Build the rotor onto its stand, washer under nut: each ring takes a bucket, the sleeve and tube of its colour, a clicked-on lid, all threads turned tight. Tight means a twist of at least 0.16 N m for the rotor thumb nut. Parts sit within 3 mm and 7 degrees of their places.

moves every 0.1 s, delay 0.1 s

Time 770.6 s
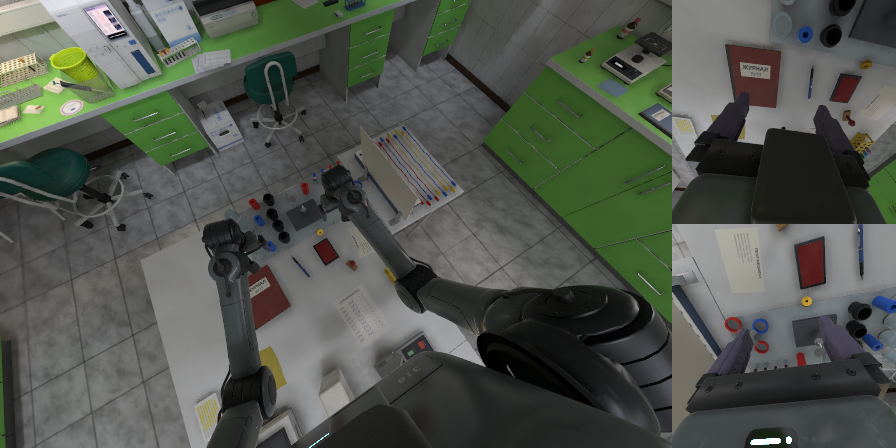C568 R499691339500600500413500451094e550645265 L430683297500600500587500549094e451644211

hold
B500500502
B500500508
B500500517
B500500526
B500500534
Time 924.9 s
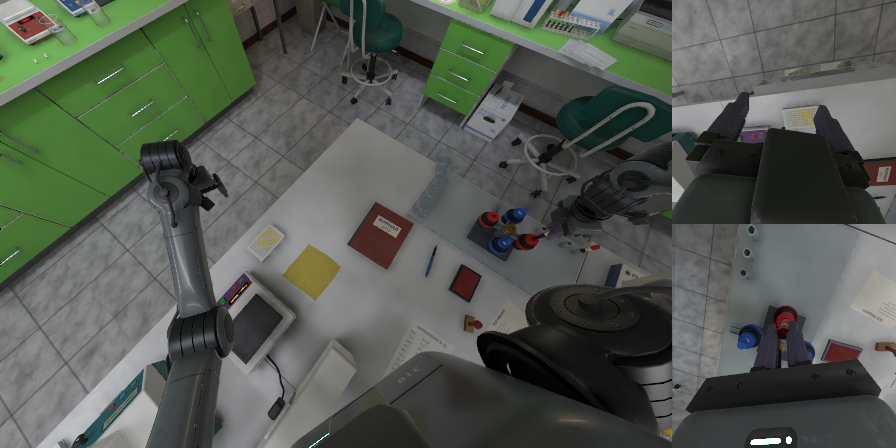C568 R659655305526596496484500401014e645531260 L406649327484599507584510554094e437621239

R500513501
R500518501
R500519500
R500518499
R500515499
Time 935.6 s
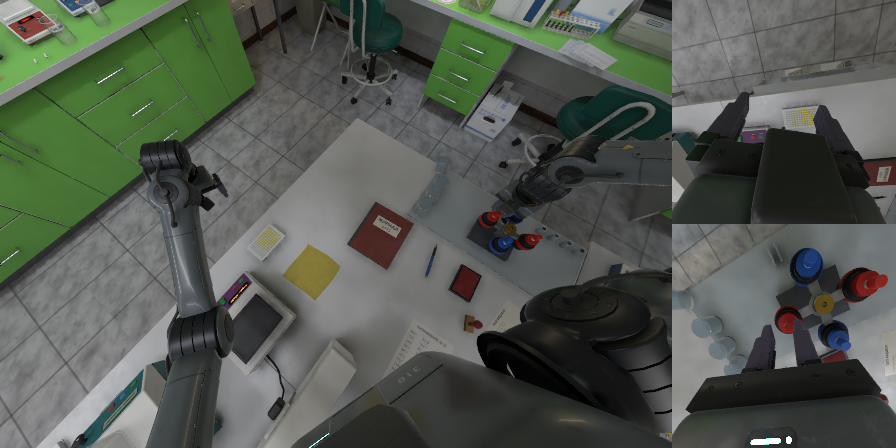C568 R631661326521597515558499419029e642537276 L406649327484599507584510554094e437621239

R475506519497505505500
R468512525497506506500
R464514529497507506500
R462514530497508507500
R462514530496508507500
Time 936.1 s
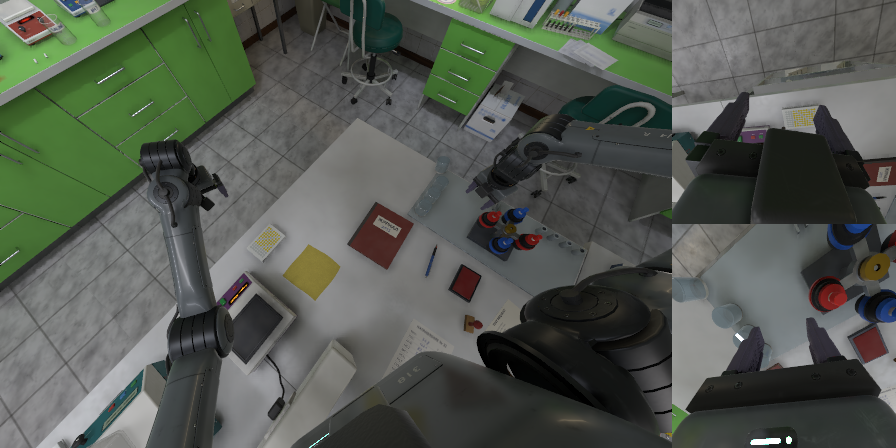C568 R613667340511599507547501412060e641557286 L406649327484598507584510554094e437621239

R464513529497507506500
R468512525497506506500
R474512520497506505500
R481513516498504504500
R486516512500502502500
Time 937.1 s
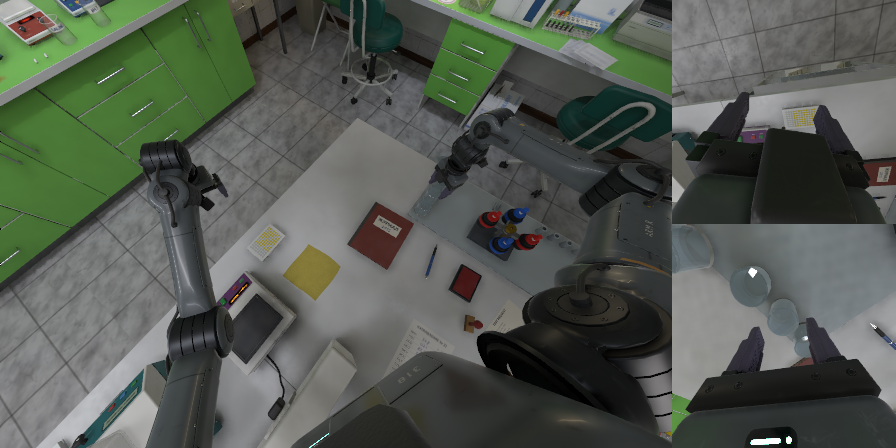C568 R594682355500600499536500407060e630588298 L406649327484598507584510554094e437621239

hold
R500500500
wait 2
R500505500
R500512500
R499518500
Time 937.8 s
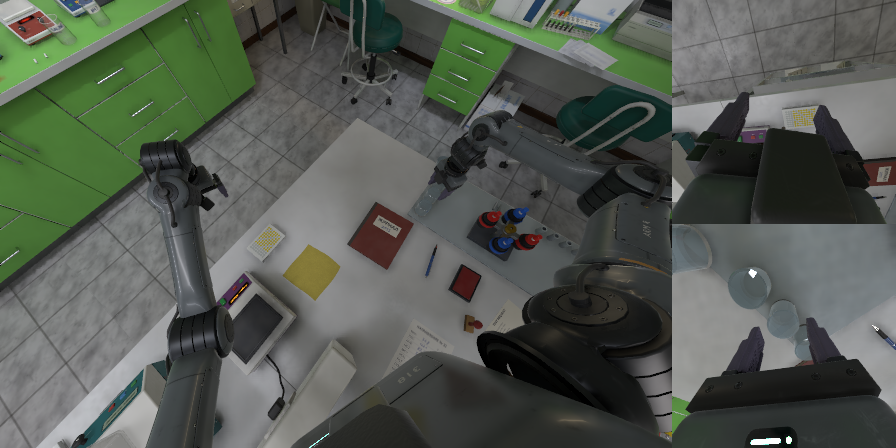C568 R595684355500600500536500407060e630589297 L406649327484599507584510554094e437621239

R499520500501500500478
R500517500
R501511500
R500505500
hold
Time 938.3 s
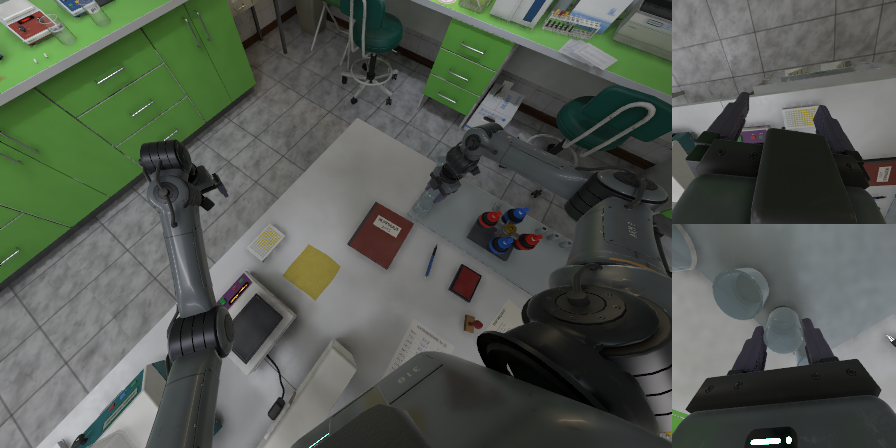C568 R594693356500600500536501407048e628593298 L406649327484599507584510554094e437621239

hold
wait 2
R500501500500500500500
R500496500
R502489498
R508476495500500501500
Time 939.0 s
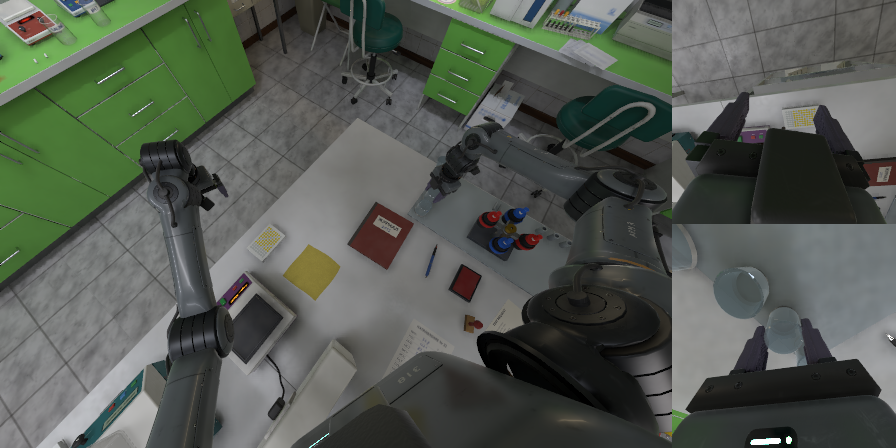C568 R594691355500600500536500407048e628593298 L406649327484598507584510554094e437621239

R513467490499500502500
R520462485498500502500
R525462481498500503500
R528462480498500504500
R528462479498500504500
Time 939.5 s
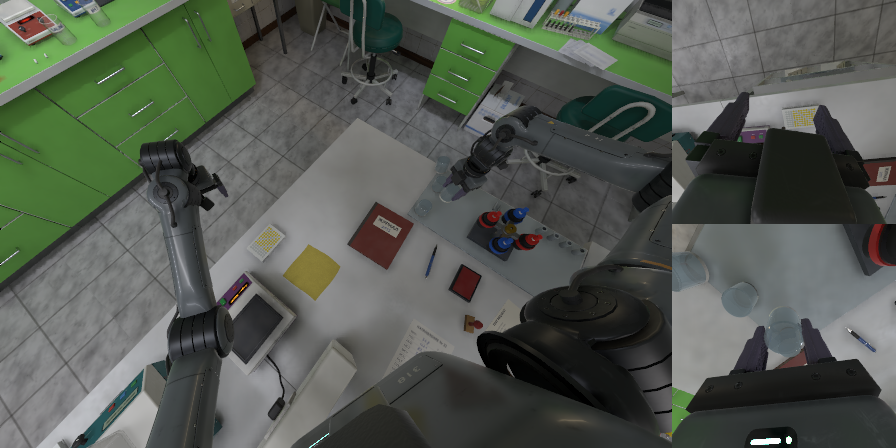C568 R606671347495600498536500407048e639568290 L406649327484599507584510554094e437621239

R527461479498500504500e509442479
R527461479498500504500e506448476
R528462479498500504500e504452473
R528464478498500504500e501458473
R528468479498500504500e500466474
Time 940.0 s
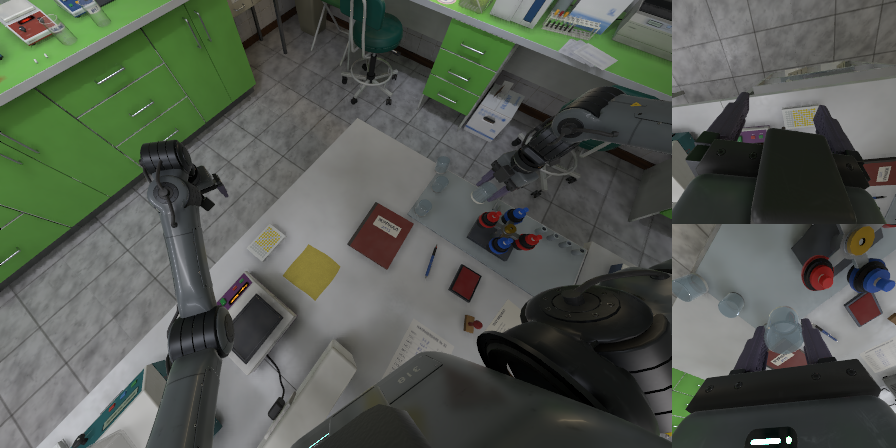C568 R619652336489599496536500407048e642544280 L406649327484599507584510554094e437621239

R528476479498500505500
R525492481498500504500
R521509484
R515527489
R509537494
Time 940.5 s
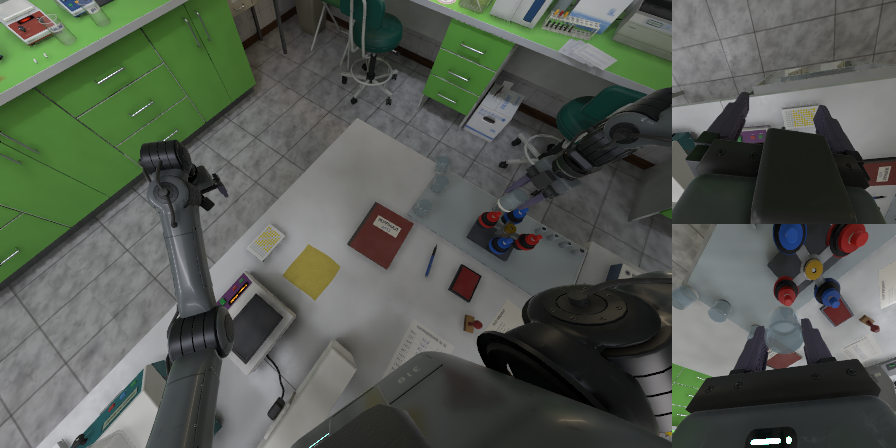C568 R633648326483598493536499407048e642533270 L406649327484599507584510554094e437621239

R504536497
R502528499
R501519500
R500512500
hold
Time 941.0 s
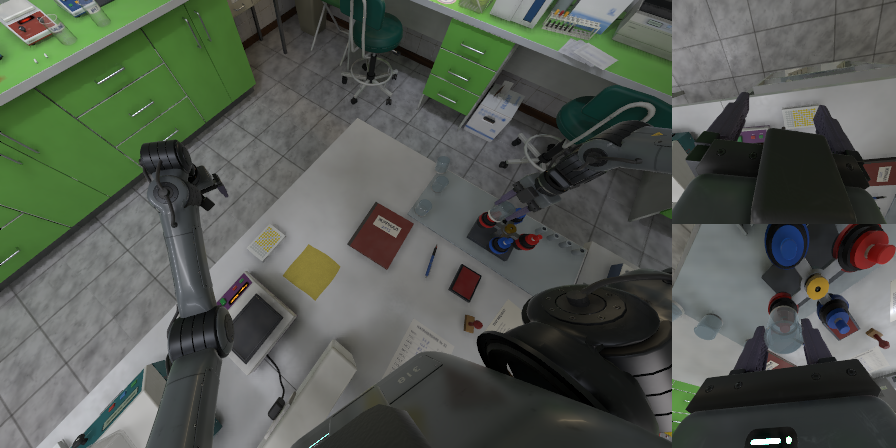C568 R634663325483598493536499407048e644541275 L406649327484598507584510554094e437621239

R500501500
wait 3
R501501500
R502503500
R502504500500500501500
R499504499
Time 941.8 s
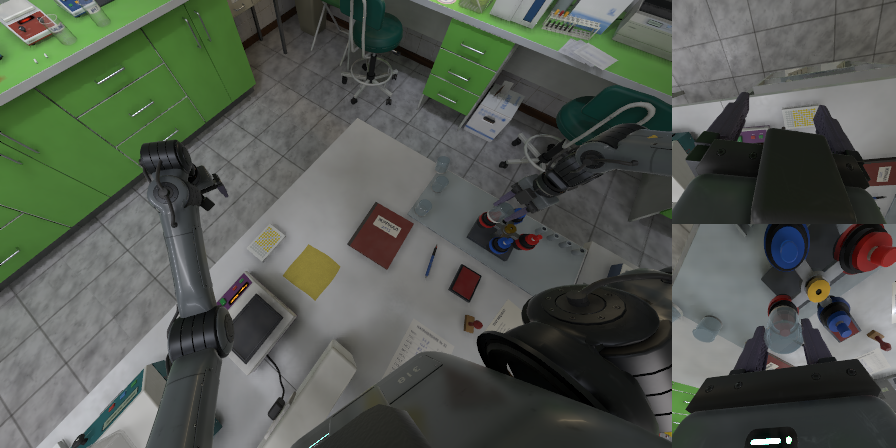C568 R635665325483598493536499407048e644543276 L406649327484598507584510554094e437621239

R497504499501500499500
R497504499501500496500
R498504499502500494500
R498504500503500492500
R498503499504500491500
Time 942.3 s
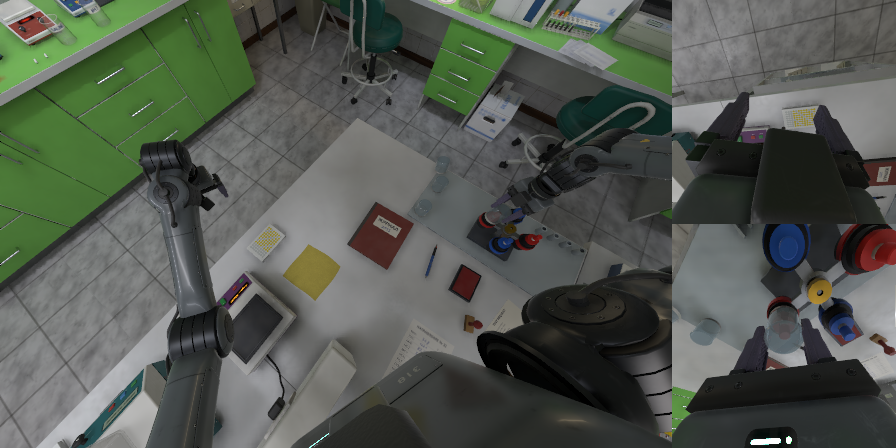C568 R634667325488599495536499407048e644543276 L406649327484598507584510554094e437621239

R499503499503500492500
R500503500502500494500
R500503500501500496500
R500503500
R500503500
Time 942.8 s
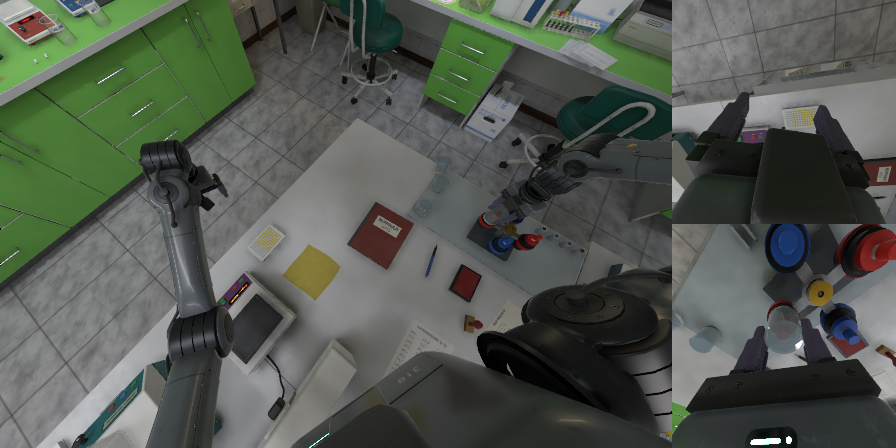C568 R633669324501600500536499407048e644543276 L406649327484598507584510554094e437621239

R500504500
R500505500
R500506499
R500507499
R500509499
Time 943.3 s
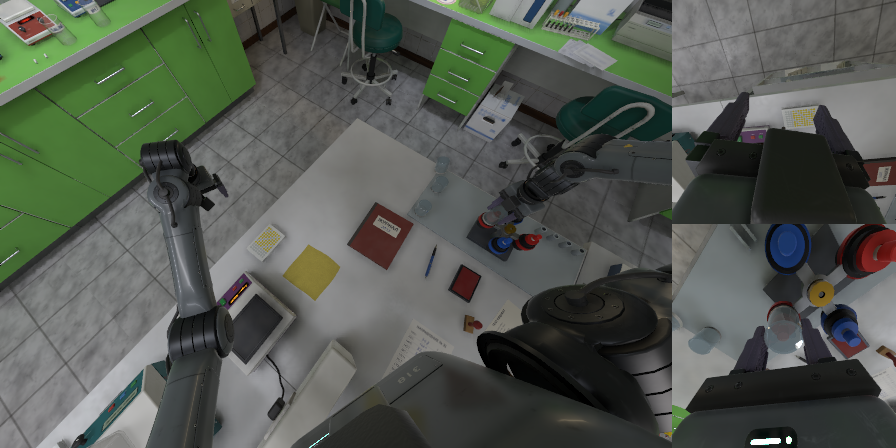C568 R633670325501600499536499407048e643544277 L406649327484599507584510554094e437621239

R500510499
R500511499
R500500499
R500500498
hold
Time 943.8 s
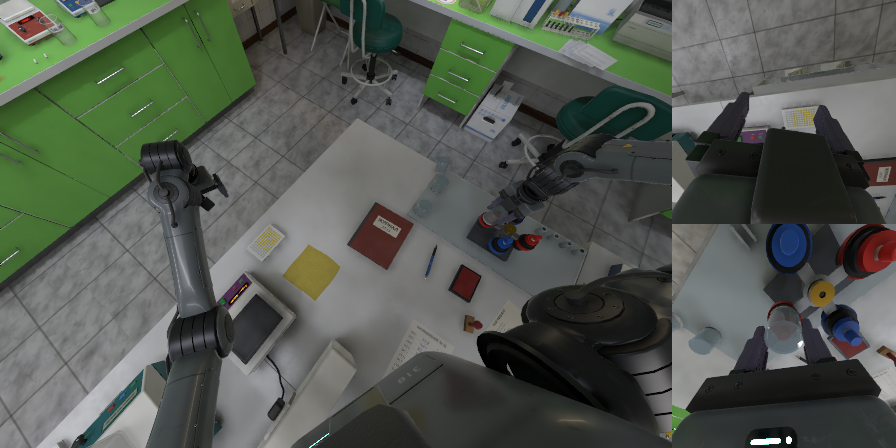C568 R633669325501600500536499407048e643544277 L406649326484599507584510554094e437621239

hold
hold
hold
R500500499500500500512
hold
hold
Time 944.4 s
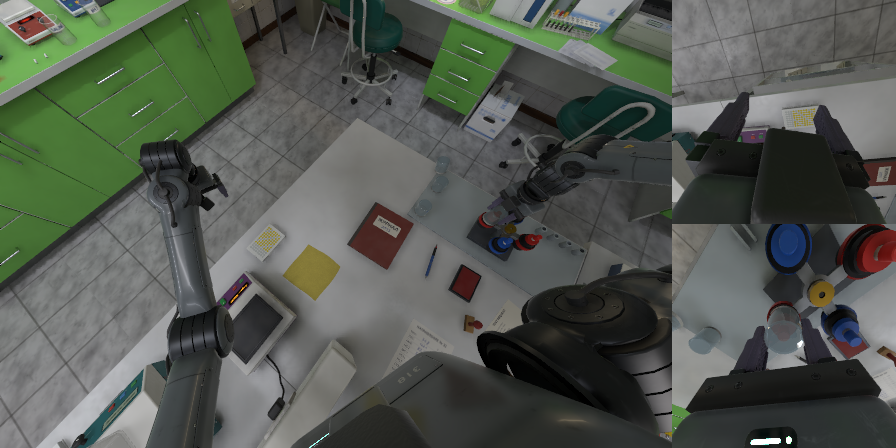C568 R633670325501600500536500407048e644543276 L406649327484598507584510554094e437621239

hold
hold
R500499501
R500494500
R499486500
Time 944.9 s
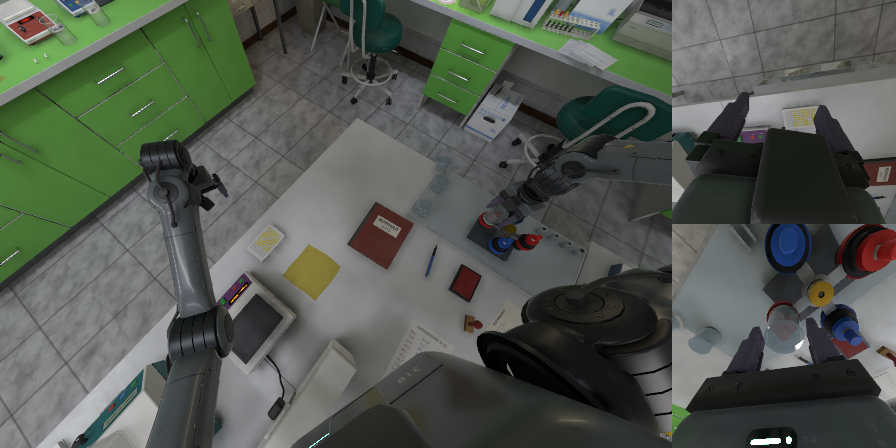C568 R633669324501600500536499407060e644543277 L406649327484598507584510554094e437621239

R497476501
R493470503
R483476507
R472489510
R463505513
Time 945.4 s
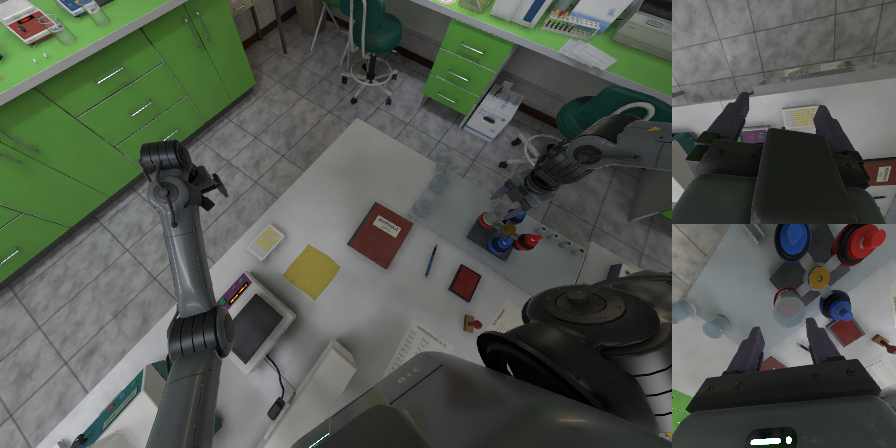C568 R626657327501600500536500407060e643538274 L406649327484599507584510554094e437621239

R457517516500500501500
R455523516
R456523516
R456523516
R456523516
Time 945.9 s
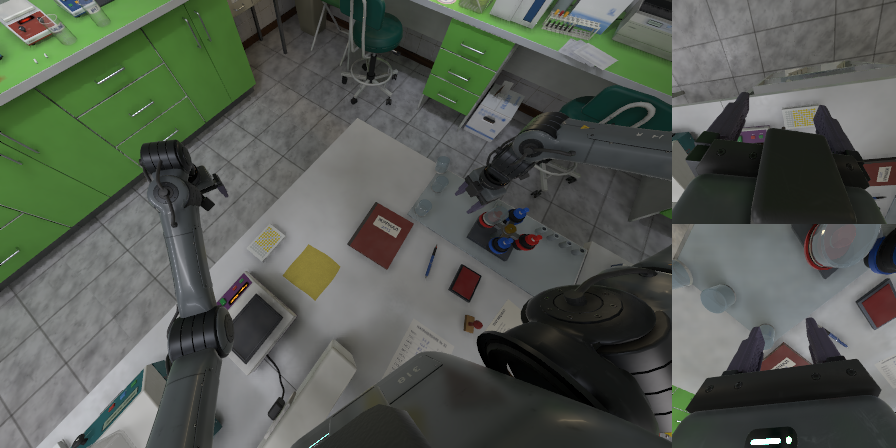C568 R605667335500600500536500407060e642554284 L406649327484598507584510554094e437621239

R458522516
R462522514
R473523510
R484522506
R494517502
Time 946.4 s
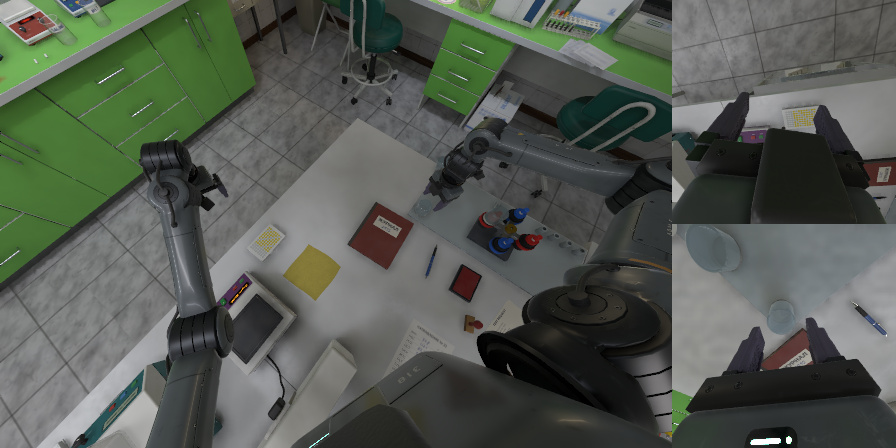C568 R585679342500600500536500407060e634581295 L406649327484598507584510554094e437621239

R498511501
R500506501
hold
hold
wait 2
R500506499
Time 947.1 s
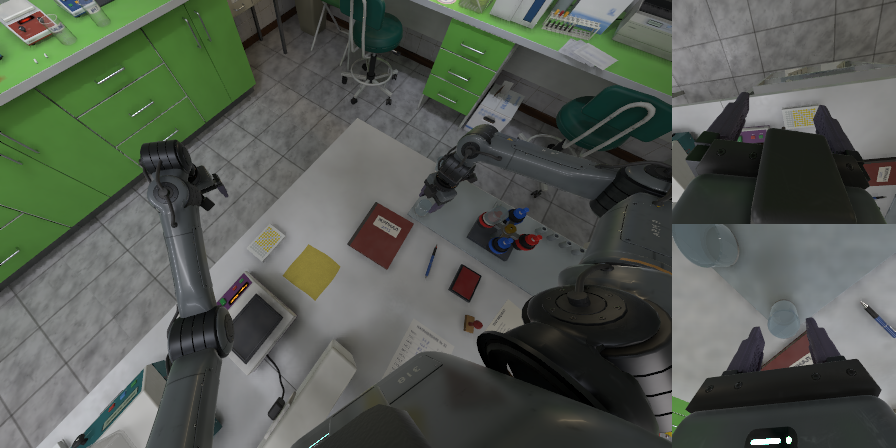C568 R584684342500600500536500407060e632585296 L406649327484599507584510554094e437621239

R500512499
R500518500
R500520500500500501478
R500516500
R500510500
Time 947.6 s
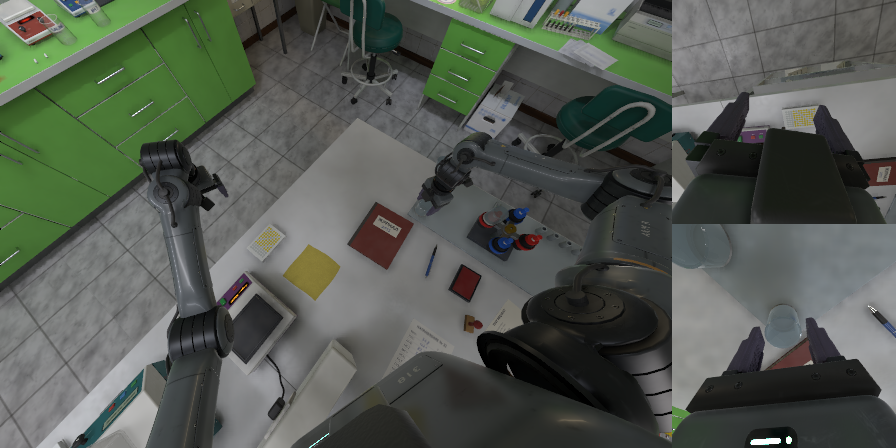C568 R584691342500600500536500407060e631589296 L406649327484598507584510554094e437621239

R500505500
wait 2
R500503500
hold
R500501500
R501496500
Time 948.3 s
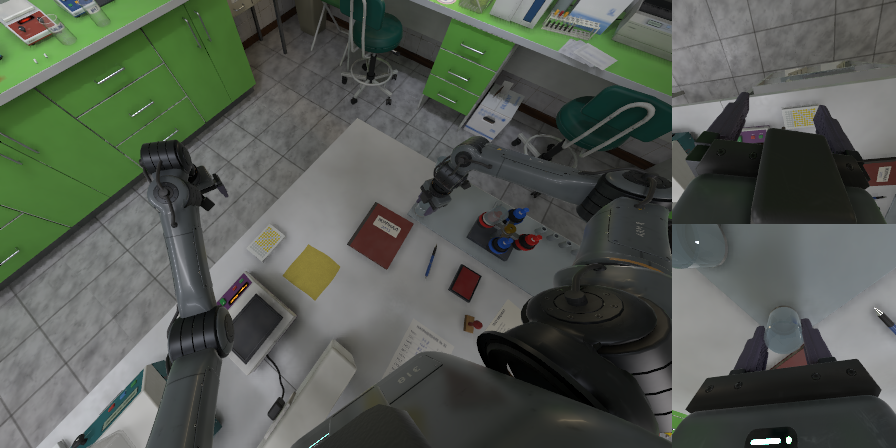C568 R584693342499600500536500407048e630590296 L406649327484599507584510554094e437621239

R502488498
R509475493
R518466488499500502500
R526462482498500503500
R530463478498500503500
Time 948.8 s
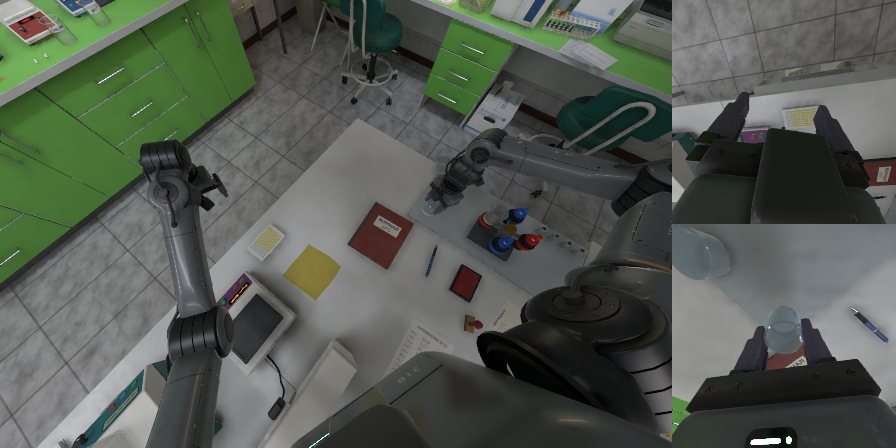C568 R590681339498600500536500407048e635580294 L406649327484599507584510554094e437621239

R531463477499500503500
R531463476498500503500e509437476
R531463476498500504500e506441470
R531463477498500504500e503446467
R532463476498500503500
